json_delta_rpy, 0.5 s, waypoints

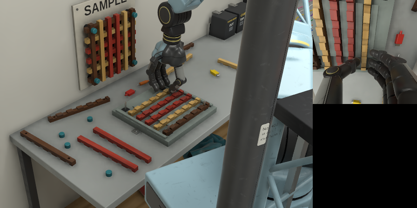R 728 -134 896, 5 3 -100, 93 37 6, 22, tips 0 -25 176, 30 21 179, 0 20 178, -30 20 179. Camera -377 513 1676, 73 -40 -56, -47 -88 2

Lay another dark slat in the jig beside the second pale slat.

{"arm": {"position": {"x": 1.0, "y": 44.7, "z": 30.0}, "rotation": {"roll": -0.6, "pitch": 0.0, "yaw": -0.5}, "grip": 0.40, "thumb": {"thumb_x": 0.0, "thumb_y": -20.4, "thumb_z": -0.2}, "index": {"index_x": 0.0, "index_y": 20.8, "index_z": -0.8}, "middle": {"middle_x": 0.0, "middle_y": 22.0, "middle_z": 0.1}, "ring": {"ring_x": 0.0, "ring_y": 21.8, "ring_z": -0.8}}}
